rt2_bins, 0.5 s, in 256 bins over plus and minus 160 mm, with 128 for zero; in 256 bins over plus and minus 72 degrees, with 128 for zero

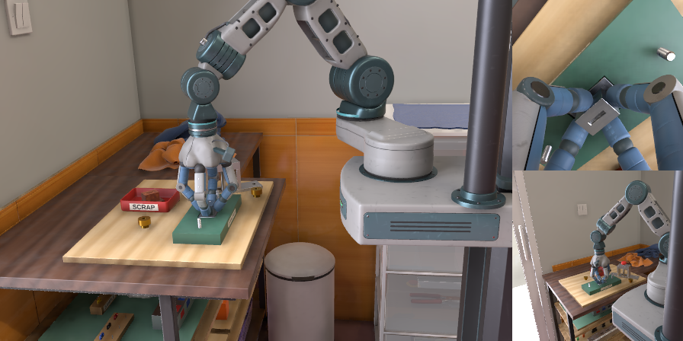R 462 13 57, 0 0 -100, 100 -3 0, 20, tips 0 -20 156, 25 0 157, 0 19 155, -25 0 157. Base. Camera 194 1112 502, 14 -94 -31, -99 -13 -4

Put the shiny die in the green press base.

0 128 128 128 128 128 128 182 128 116 129 136 128 128 128 140 130 121 128 128 128 128 128
